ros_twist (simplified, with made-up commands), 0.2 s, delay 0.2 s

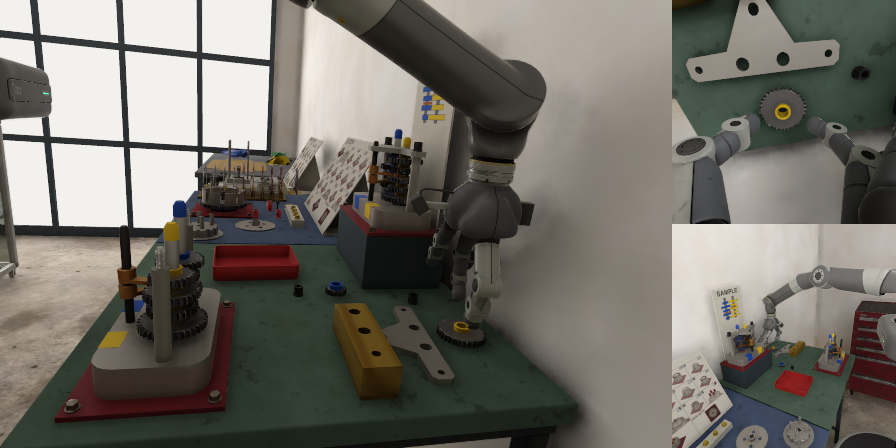R 754 -284 62, 1 2 -100, 42 91 3, 56, tips 0 -41 176, 30 124 157, 0 38 178, -30 125 157. Base. Camera 356 -711 300, 37 89 -25, 93 -37 8

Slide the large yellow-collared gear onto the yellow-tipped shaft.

twist: {linear: {x: -0.005, y: 0.001, z: -0.049}, angular: {x: 0.00, y: 0.00, z: 0.00}}
gripper: {position: 0.056}
thumb: {thumb_x: 0.000, thumb_y: 0.000, thumb_z: 0.000}
index: {index_x: 0.000, index_y: 0.000, index_z: 0.000}
middle: {middle_x: 0.000, middle_y: 0.000, middle_z: 0.000}
ring: {ring_x: 0.000, ring_y: 0.000, ring_z: 0.000}
cmd_vel: {linear: {x: 0.000, y: 0.000}, angular: {z: 0.00}}
